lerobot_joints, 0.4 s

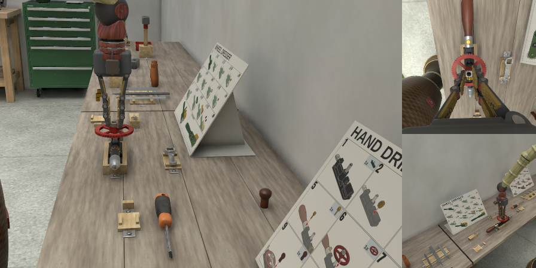R joints -16 6 36 102 0 37 127, 497 132 899, -1 -1 -100, 94 -35 -1, 17. Torso joints 196. Base. Camera 132 -909 1255, 49 80 -34, 86 -51 4
{"j1.pos": -15.8, "j2.pos": 6.3, "j3.pos": 35.7, "j4.pos": 101.8, "j5.pos": -0.2, "j6.pos": 36.6, "j7.pos": 126.6, "grip.pos": 13, "t1.pos": 195.9, "forward.pos": 0.0, "left.pos": 0.0, "turn_left.pos": 0.0}

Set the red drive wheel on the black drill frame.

{"j1.pos": -15.6, "j2.pos": 6.7, "j3.pos": 35.5, "j4.pos": 101.4, "j5.pos": -0.1, "j6.pos": 36.9, "j7.pos": 126.2, "grip.pos": 0, "t1.pos": 196.0, "forward.pos": -0.2, "left.pos": -0.1, "turn_left.pos": 0.0}
